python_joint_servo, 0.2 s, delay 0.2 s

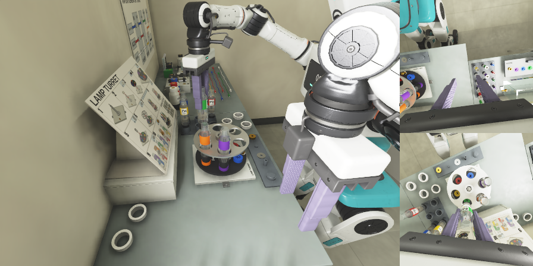R joints 120 6 -103 63 -59 96 -102, 504 -19 250, 0 -1 -100, 38 92 -1, 37. L joints 136 79 -101 118 -65 115 -127, 314 368 246, 0 0 -100, -16 99 0, 60. Torso joints 291. Base. Camera 452 576 547, 9 -81 -58, -100 -7 -5
right.servo_j([2.098, 0.096, -1.797, 1.092, -1.034, 1.680, -1.786])
right.gripper.move(0.037)
left.servo_j([2.366, 1.373, -1.759, 2.062, -1.135, 2.011, -2.213])
left.gripper.move(0.060)
torso.move(0.291)
base.move(0.000, 0.000, 0.000)

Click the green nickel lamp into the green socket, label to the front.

right.servo_j([2.093, 0.091, -1.793, 1.093, -1.038, 1.672, -1.800])
right.gripper.move(0.000)
